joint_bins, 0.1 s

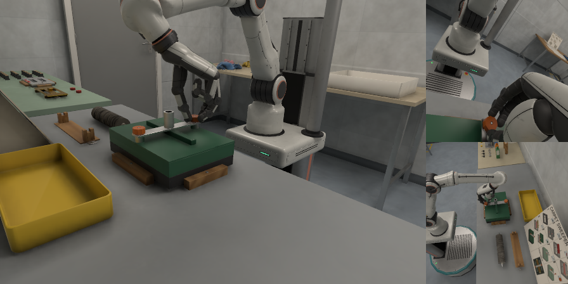R joints -6 26 78 -35 140 158, 524 101 935, 0 0 -100, -91 41 0, 16, tips 19 47 176, 34 88 178, 8 80 177, -14 61 80, -31 60 73. Torso joints 362. Camera 1016 686 1145, -65 -67 -35, -73 68 4

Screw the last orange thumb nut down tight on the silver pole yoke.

128 128 128 128 128 128 5 125 124 129 128 130 129 128 129 128 128 128 128 128 128 128 128
